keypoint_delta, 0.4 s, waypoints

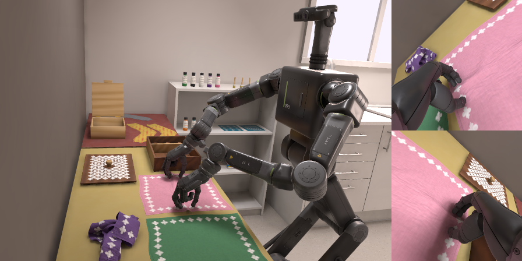R -47 572 1261, 0 100 0, -97 0 -23, 32, tips 15 23 124, 24 70 125, 6 70 125, -10 40 66, -21 39 60. L 10 572 1019, 0 100 0, 97 0 23, 32, tips 15 -23 124, 24 -70 125, 7 -70 125, -10 -40 66, -22 -39 60. Base. Camera 587, 2 28 96, 100 -7 0

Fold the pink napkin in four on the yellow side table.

R500502500488500498512500504t500506500i500493500m500493500r500500500l499500500 L500502500487500496513500502t500493500i500507501m500507501r500500500l500500500 B500500500
